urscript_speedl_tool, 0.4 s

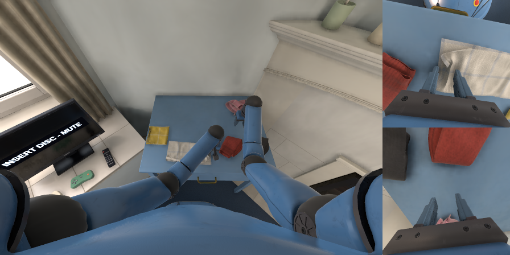R 309 735 521, 0 99 14, -100 0 1, 45. L 101 793 351, -8 100 0, -99 -8 7, 37. Base. Head 0 56. Camera 987, 0 83 56, 100 0 0

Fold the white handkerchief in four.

speedl(in_tool([0.000, 0.000, 0.000, 0.00, 0.00, 0.00]), a=5) # right
rq_move(133) # right
speedl(in_tool([-0.002, -0.017, -0.002, -0.01, 0.00, 0.00]), a=5) # left
rq_move(129) # left
set_base([0.000, 0.000, 0.000])
set_head([0.00, 0.00])
